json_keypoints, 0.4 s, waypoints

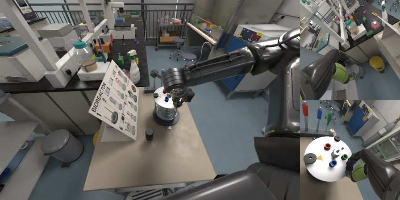R 414 -246 185, 1 -1 -100, 49 -87 1, 17, tips 15 32 124, 24 62 124, 6 66 125, -10 41 57, -21 41 52. L 424 387 425, 0 1 -100, -100 0 0, 32, tips 15 -23 124, 21 -71 125, 4 -70 125, -12 -71 121, -27 -72 109. Base. Head -15 46. Camera 101 -20 581, 67 -18 -72, -26 -97 0
{"right": {"points": [413.1, -245.1, 305.4, 404.7, -229.5, 185.3, 423.1, -262.0, 185.6], "thumb": [15.5, 31.8, 123.5], "index": [24.2, 62.1, 124.3], "middle": [5.8, 66.1, 124.5], "ring": [-9.7, 41.0, 57.1], "little": [-21.5, 40.5, 51.8]}, "left": {"points": [424.1, 385.3, 544.9, 398.2, 386.8, 424.9, 450.1, 386.7, 425.0], "thumb": [14.9, -23.3, 124.1], "index": [20.7, -70.5, 125.5], "middle": [4.0, -70.0, 125.0], "ring": [-12.2, -70.7, 121.1], "little": [-27.3, -72.5, 108.9]}, "base": [0.0, 0.0, 0.000], "head": [-0.260, 0.803]}

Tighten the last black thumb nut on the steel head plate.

{"right": {"points": [413.0, -245.4, 306.6, 411.9, -235.2, 186.5, 415.2, -257.5, 186.7], "thumb": [17.4, 62.8, 109.5], "index": [21.2, 49.1, 119.3], "middle": [5.9, 50.1, 117.5], "ring": [-10.7, 42.2, 55.9], "little": [-21.4, 41.4, 51.2]}, "left": {"points": [424.3, 385.7, 544.8, 398.3, 387.1, 424.8, 450.3, 387.0, 424.8], "thumb": [15.5, -23.7, 124.0], "little": [-27.3, -72.6, 108.9]}, "base": [-0.1, 0.0, 0.000], "head": [-0.257, 0.803]}
